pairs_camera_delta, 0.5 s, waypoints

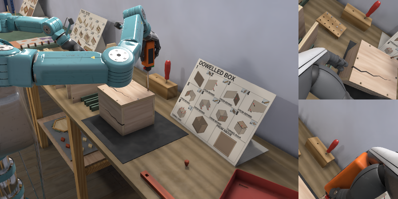R -2 -176 1223, -2 84 54, 63 -41 66, 33, tips 27 22 124, 20 72 125, 4 68 124. L -272 -157 1294, 54 73 -42, -34 -27 -90, 96, tips 15 12 123, 21 -106 124, 4 -106 125. Base. Camera 739, 1 -88 -48

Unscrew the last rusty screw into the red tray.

R: position x=+2 y=+18 z=+8 rotation rx=-0.5 ry=-0.7 rz=+0.9 grip=-14 thumb thumb_x=-6 thumb_y=+36 thumb_z=-13 index index_x=+1 index_y=-25 index_z=-8 middle middle_x=+1 middle_y=-8 middle_z=-3 | L: position x=+2 y=+0 z=+2 rotation rx=-0.2 ry=-0.1 rz=-0.1 grip=-1 thumb thumb_x=+0 thumb_y=+0 thumb_z=+1 index index_x=+0 index_y=+0 index_z=+0 middle middle_x=+0 middle_y=-1 middle_z=+0 | base forward=+0 left=+1 turn_left=+0.0
